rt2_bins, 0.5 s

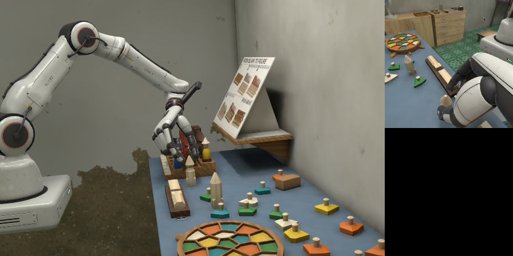R 574 132 101, 36 -42 -83, -75 -66 1, 26, tips 21 34 176, 21 100 178, 9 62 105, -14 57 94, -30 56 84. Base. Camera 436 -1289 433, 11 98 -17, 99 -12 -8

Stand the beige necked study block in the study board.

0 128 128 91 128 128 127 206 128 128 128 128 128 128 128 128 128 128 128 128 128 128 128 128 128 128
